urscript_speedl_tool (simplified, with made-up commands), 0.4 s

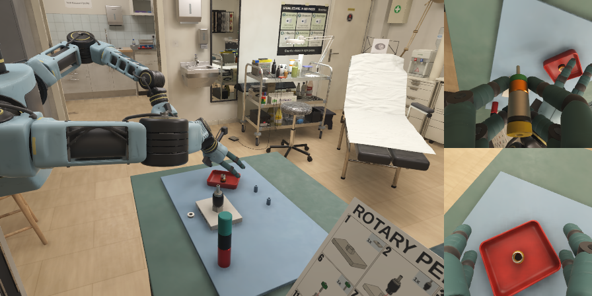R 20 470 888, 39 77 50, 79 0 -62, 109, tips 19 -63 132, 19 62 132, -19 62 132, -19 -62 132. L -160 374 873, 34 86 -37, 75 0 66, 16, tips 19 16 131, 19 -16 130, -19 -6 130, -19 6 130. Base. Camera 1407, 1 41 91, 100 -2 0

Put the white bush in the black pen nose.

right: speedl(in_tool([0.007, 0.000, -0.008, 0.00, -0.01, 0.00]), a=5)
right: rq_move(19)
right: set_thumb([0.000, 0.021, -0.001])
right: set_index([0.000, -0.022, 0.000])
right: set_middle([0.000, -0.022, 0.000])
right: set_ring([0.000, 0.022, 0.000])
left: speedl(in_tool([0.000, 0.000, 0.000, 0.00, 0.00, 0.00]), a=5)
left: rq_move(253)
left: set_thumb([0.000, 0.000, 0.000])
left: set_index([0.000, 0.000, 0.003])
left: set_middle([0.000, -0.002, 0.000])
left: set_ring([0.000, 0.002, 0.000])
set_base([0.000, 0.000, 0.000])
